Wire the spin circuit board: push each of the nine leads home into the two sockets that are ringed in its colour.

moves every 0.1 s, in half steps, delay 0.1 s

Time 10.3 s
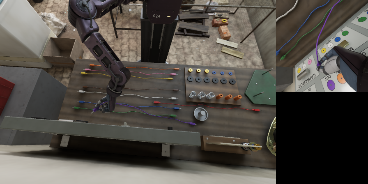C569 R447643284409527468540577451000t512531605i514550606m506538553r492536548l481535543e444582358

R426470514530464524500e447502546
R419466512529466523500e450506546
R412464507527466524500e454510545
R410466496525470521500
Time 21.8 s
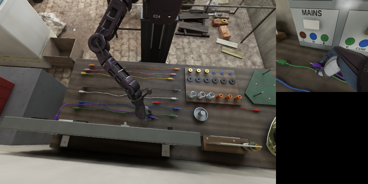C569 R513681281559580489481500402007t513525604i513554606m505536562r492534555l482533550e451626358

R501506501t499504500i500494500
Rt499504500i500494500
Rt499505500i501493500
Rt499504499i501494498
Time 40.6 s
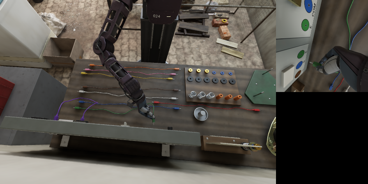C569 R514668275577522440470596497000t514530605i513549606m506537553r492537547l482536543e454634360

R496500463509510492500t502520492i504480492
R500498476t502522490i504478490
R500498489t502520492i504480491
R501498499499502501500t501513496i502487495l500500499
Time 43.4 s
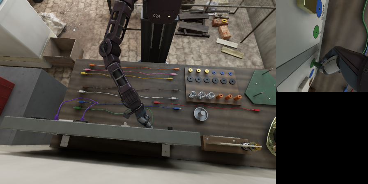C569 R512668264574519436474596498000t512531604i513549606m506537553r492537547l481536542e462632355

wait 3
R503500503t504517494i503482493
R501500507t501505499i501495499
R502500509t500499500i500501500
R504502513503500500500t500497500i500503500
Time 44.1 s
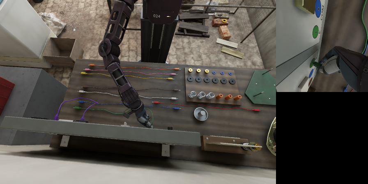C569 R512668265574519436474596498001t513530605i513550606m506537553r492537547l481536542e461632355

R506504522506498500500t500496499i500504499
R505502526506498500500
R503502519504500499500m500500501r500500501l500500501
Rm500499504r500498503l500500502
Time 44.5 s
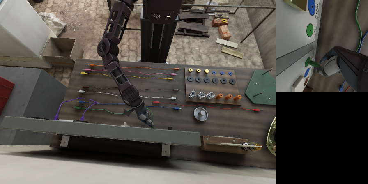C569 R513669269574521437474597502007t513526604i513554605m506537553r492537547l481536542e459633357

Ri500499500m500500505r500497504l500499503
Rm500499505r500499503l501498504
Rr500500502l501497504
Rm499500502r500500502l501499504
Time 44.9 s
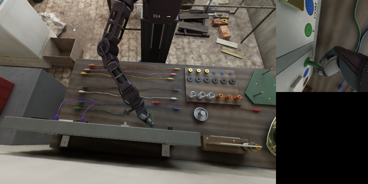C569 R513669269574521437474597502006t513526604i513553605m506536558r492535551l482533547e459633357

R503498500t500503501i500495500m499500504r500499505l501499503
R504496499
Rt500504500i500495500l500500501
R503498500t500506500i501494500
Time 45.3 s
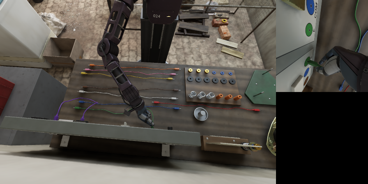C569 R513669268575521437474597502001t513529605i513549606m505536562r492534555l482533550e459633357

Rt500506500i501495500
Ri501494499
R500498497t500504499
R500498492t501508497i502490497m500500498r500500498l500500499
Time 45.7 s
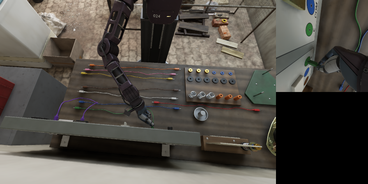C569 R513669268575521437474597502000t512532605i514546606m505536562r492534556l482533550e459633356

R500496489i501490497m500500497l501500498
R501496483r500500497
R499496482m500500497l501500498
R499496482r500500498l500500498
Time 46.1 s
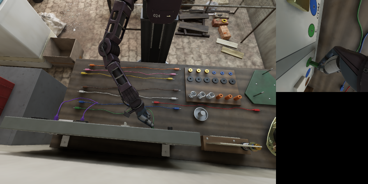C569 R513668267575521437474597502000t511533604i513546606m505536559r492534553l483533548e461632355

R499498482
R504500483m500500498r500500498l500501498
R506500486
R508496488
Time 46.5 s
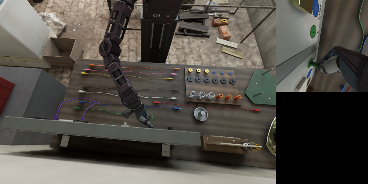C569 R512668266575521437474597502000t511533604i513546606m505536557r492533551l482534546e462632355

R509496486
Rm500501499r500501499
hold
hold
R506498495
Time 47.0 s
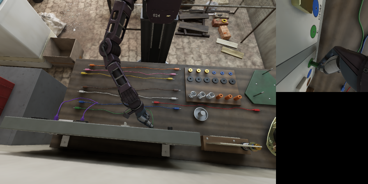C569 R512668266575522437474597502000t511533604i513546606m505537555r492534550l482534545e462632355

R506500503
R507502507
R507500507r500501500
R507500507t501503499i501496498m500500502r500500501l500500501
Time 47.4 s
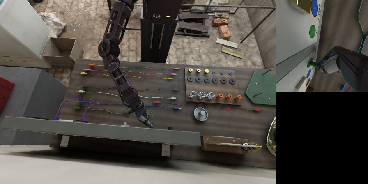C569 R512668266574521436474597502000t513533604i514545606m505537555r492534550l482534545e460632356

R504498510t500496500i500504500m500499504r500500503l500499503
R495496515t499491500i499510500m500499506r500499504
R482492522500498503500t499490500i499511500m500500505r500500503l500500503
R459488538501490510500t499493500m500500503l500500501e448486520
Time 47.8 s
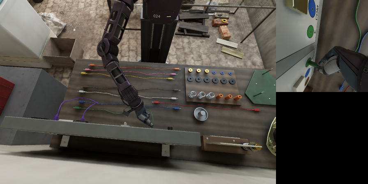C569 R511668269575522437474596502006t513526605i513552606m505536561r492534554l482533548e457633358

R441482554503480519500t500497500i499504500r500500502l500500501
R428480566505472526500l500500501
R425480572504466531500
R429480570506462536500l500500501
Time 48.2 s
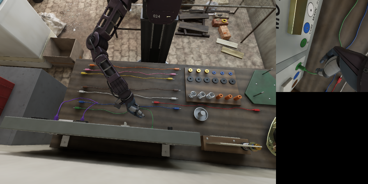C569 R496665282580536452457590498011t513523605i512556606m505537562r492534555l482533549e442627365

R436480564507460540500
R445482556507458540500e464454517
R451484550507458540500e470444509
R456486543507458540500e476440506
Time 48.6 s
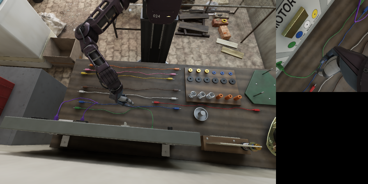C569 R483662295576561477435575485011t513523605i512556606m505537562r492534555l482533550e433617369

R456488541507460540500e481442503
R459488538508460539500e486440502
R460488534508460539500e492448500
R459490529505460538500e494450500
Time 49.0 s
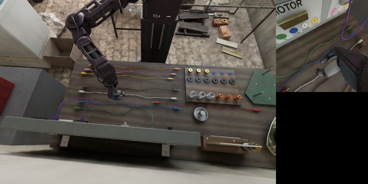C569 R473660304558581501424555467011t513523605i512556606m505537562r492534555l482533550e430605369

R459492527505460538500e494452503
R458494525505460538500
R457494521505460538500
R457496518507460540500
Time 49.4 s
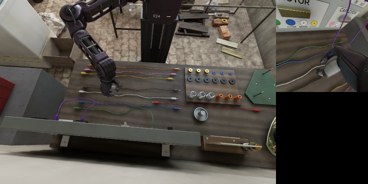C569 R462659310530594518424535445011t513523605i512556606m505537562r492534555l482533550e429598370

R456498514507462540500e509438495
R454500509505462538500e512426495
R449498506505462538500e506458500
R445504502505460538500
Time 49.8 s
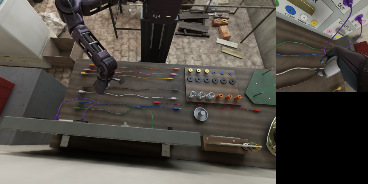C569 R451660312496596526435517426011t513523605i512556606m505537562r492534555l482533550e431587370

R442506496505460538500
R438508489507460540500
R436510483505462538500
R427516477505462538500
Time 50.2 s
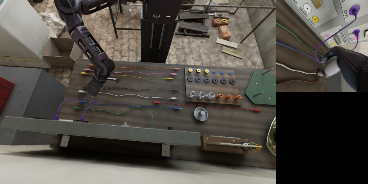C569 R436661309461589524457505410011t513523605i512556606m505537562r492534555l482533550e430588370

R419522471505460538500e490526509
R418528467504464534500e485546514
R419534465503470530500
R438542468502476523500
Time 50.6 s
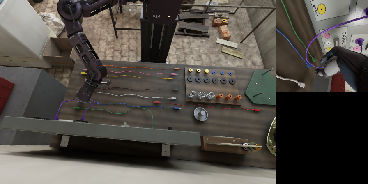C569 R417667302435575514481501402011t513523605i512556606m505537562r492534555l482533550e428596372

R463544471501482516500
R484536479500492508500e501556504
R495524488
R496512498
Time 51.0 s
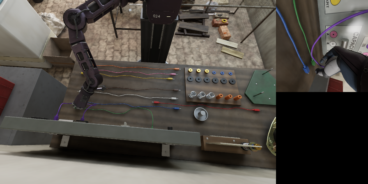C569 R411674297429570509488501401011t513523605i512556606m505537562r492534555l482533550e430605370

hold
hold
hold
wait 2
R495496494499498499500
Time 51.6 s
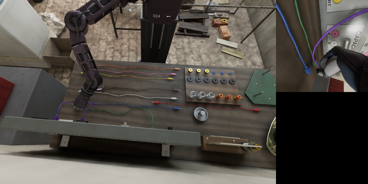C569 R411675297429570509488501401011t513523605i512556606m505537562r492534555l482533550e430605370

R489496488497498497500
R491510487497496494500
R492524488498496491500
R495530494499496493500
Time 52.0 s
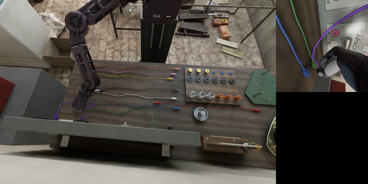C569 R409677294432573506491500400011t513523605i512556606m505537562r492534555l482533550e430607370

R500526500t500505500i501493500
R503518503499498499500
R503510500t500505500i501493500
R501504501t500505500i501493500
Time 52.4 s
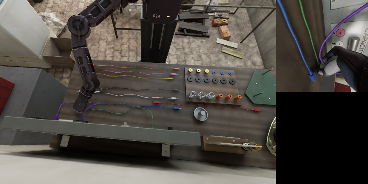C569 R409682293433574505492499400003t513527605i513550606m505536562r492534555l482533550e431610369

Rt500505500i501493500
Rt500503499i501494498
Rt501510497i502488496m500500499r500500499l501500499
R500498503t501513496i502485495m500500497r500500497l501500498
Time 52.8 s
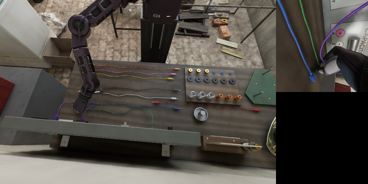C569 R409682293433574504492499400001t512528605i513549606m505536562r492534555l482533550e431610369

R501492504
R503480506t501511497i502487496m500500497l500500498
R504470510t501508498i502491497m500500497r500500498l500500498
R503464519r500500498l500500498
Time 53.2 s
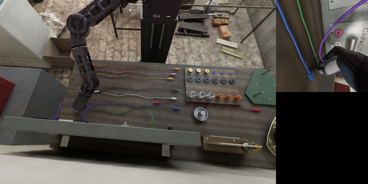C569 R409678294433574505492499400001t512528605i513547606m505537558r492534552l482533547e429608371

R503464524t501508498
R503470521r499501499l500501499
R504482516
R502490509
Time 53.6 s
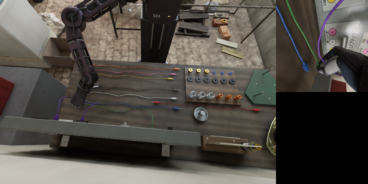C569 R409673298433574505492499400001t512528605i514547606m505537557r492534551l482534546e426604376

hold
hold
R503486506t501510498i501490497
R507472513503498500500t502514496i502486495m500501499r500501499l500500499e491478511
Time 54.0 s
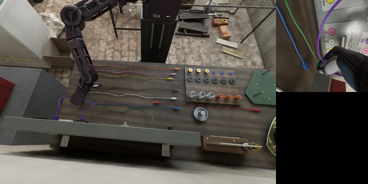C569 R409671299433574505492499400001t512528605i514547606m505537557r491535551l482534546e425604376

R528456518507492502500i502485495m500500498r500501498l500500498
R556448519514484503500t502514495m500500498
R581450515521474502500t502516495i502484494m500500498r500501498l500501498
R597458509524468502500t502518494i502481492m500501498r500501498
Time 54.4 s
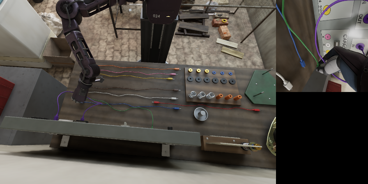C569 R419662302432573504504509400001t512529605i516547607m505537555r491536549l482534544e423597379

R602468504525462501500t503520493i501478491
R602474502527456500500t505522491i499478489e517470477
R596482501527454497500t506524490i502475487m500500499e515470481
R592488503523452495500t507527489i504472486e513474485
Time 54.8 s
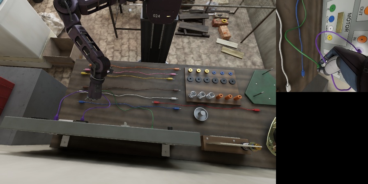C569 R440656302432573496534527410000t508529605i515546606m505538553r491536547l481535543e426591375

R588492504519448494500t507524491i504476489
R582494504516448494500t509526490i504474487
R580500505510448493500t510527489i505474486
R582506504506448492500i505474486
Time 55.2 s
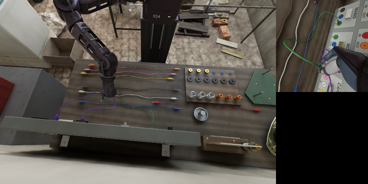C569 R458656303439577479566534433000t504529604i514544606m505538553r491536547l481535543e428588372

R585510504500446492500
R589516503496446493500t512525491i504478489
R592522491492448494500t513522493i503482491e521508473
R596526477489450494500t516523492i503483491
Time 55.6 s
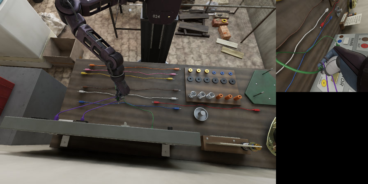C569 R476659301456579457588529463000t497533602i516534602m505538553r491536547l481535543e431590368

R586528454486456499500t518523492i503486491
R560526429486462499500t515516495i502491494
R528526412487470501500t508510497i501497498
R508520406487478501500e547524462
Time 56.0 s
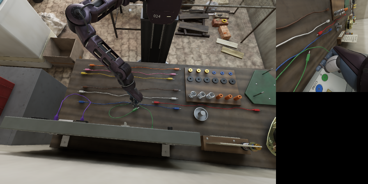C569 R491665287472574439596526488000t508547599i518522596m505539553r491536547l481535543e442592357

R499510428490488501500t507510495e528538477
R497504470t505494503i497513507m500499501l501500501e510524491
R497498494t505496502i498511506m500498503r500499502l501499502
Rt505501500i499506503
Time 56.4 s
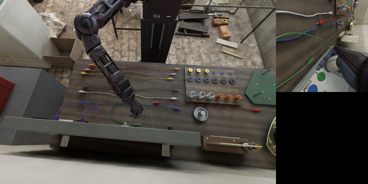C569 R490666277475572435596526492000t508545600i517528599m505538554r491536548l482535544e446597354

Rt505500501i499505503m500499500r500499500l500499500
Rt505495502i499510505m500500498r500501498l500500498
Rt505490504i499514507m500499501r500500501l500500501
R503498503t505490503i499514506m500499504r500499503l500499503
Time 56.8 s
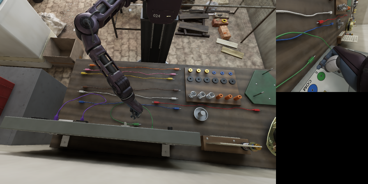C569 R490666277475572435596526492000t507542601i516532602m505538554r492536548l482534543e446597354

Rt504493503i499510504m500499506r500498505l501499505
Rt504495502m500500505r500499504
Ri500507503m500500504
Rt504495502r500500502l500500501
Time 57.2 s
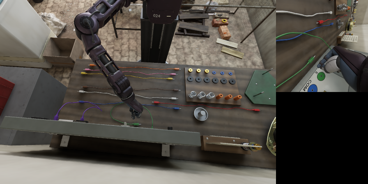C569 R490666277475572435596526491000t507540602i516535603m505537560r492534553l482533548e446597354

Rl500500501
Rt504496501
Rt504499500i501503501m500500499r500500499l500500499
Rm500500498r500500498
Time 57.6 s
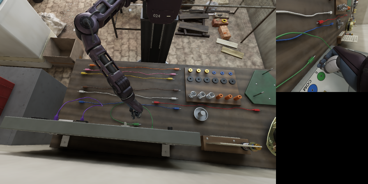C569 R490666277475572435596526491000t507540601i516536603m505537561r492534554l482533549e446597354

Rt503498501m500500497l500500498
Rr500501498
hold
Rl500501499
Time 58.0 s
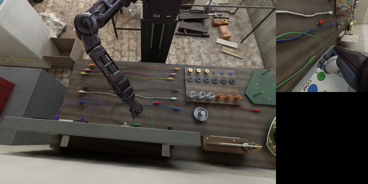C569 R490666277475572435596526491000t508540601i517535603m505537558r492535552l482533547e446597354

Ri501504502m500500499
hold
hold
hold
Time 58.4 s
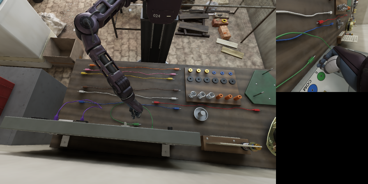C569 R490666277475572435596526491000t508540601i517537603m505537557r492535551l482534546e446597354

hold
Rt502497501
Rm500500501
hold
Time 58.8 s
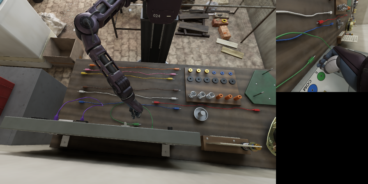C569 R490666277475572435596526491000t508540601i517537604m505537557r492535551l482534546e446597354

hold
Rt502498500
Rm500500499
hold
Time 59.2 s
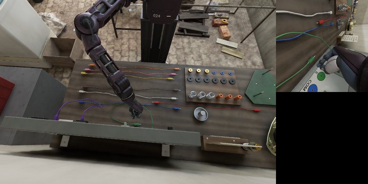C569 R490666277475572435596526491000t508540601i517537604m505537558r492535551l482534546e446597354

hold
hold
R500498503503504497500t501497502i501504502
R497498506506510492500t501490502i500509503m500500502r500500501l500500501
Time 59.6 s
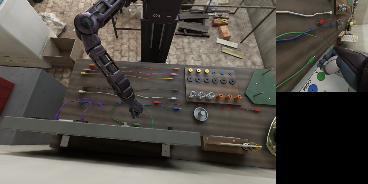C569 R490666277475572436596525491000t508539601i518537604m505537557r492535551l482534546e446597354

R492496510509518483500t501484502i500517503m500500504r500500502
R490494512514526477500t501483502i499518502m500500505l500500501
R487494512520532471500t501489501r500500502l500500501
R488494511520534468500t502495501i499507499l500500501
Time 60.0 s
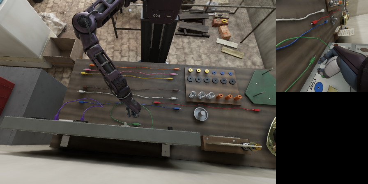C569 R488666279477582448596512475010t509523603i517554607m505537562r492535553l481534547e443598357

R490496509520538468500t502499501i499503499r500499502l501499503
R493496507520538468500i498501499
R493496507521536467500t501501500i498500499
R493496507520536468500t501501500e488502511
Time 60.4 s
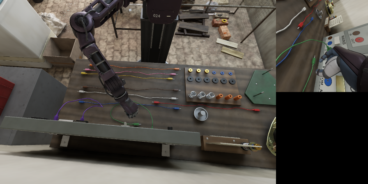C569 R486665281487593467586495450012t511522604i515557606m505537562r492534555l482533550e440600359

R491496508520536468500i498499500e491500505
R491496505520536468500
R493498504520536468500t501501501
R493502504520536468500
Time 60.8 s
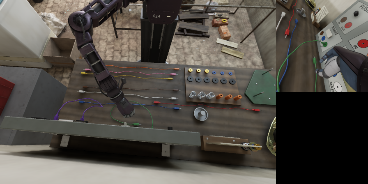C569 R484665283503599483567486427011t512522604i513556606m505537562r492534555l482533550e438600361

R494506500520536468500
R494508497521536467500
R497510494520536468500
R497510494520536468500
